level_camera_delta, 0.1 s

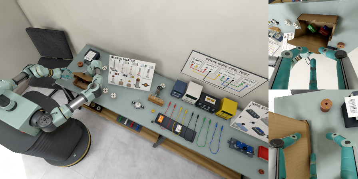R -371 1345 866, -46 86 23, 82 30 49, 80, tips 0 -48 147, 42 24 147, -41 24 146. L -498 1210 743, 63 71 32, -77 64 9, 36, tips 0 26 147, 23 -13 146, -22 -13 147. Base. Camera 1442, 4 89 46, 100 -5 0

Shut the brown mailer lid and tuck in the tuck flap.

R500500500500500500501t500500500i500500500m500500500 L536499482512513490501t500500500i500500500m500500500 B500500500
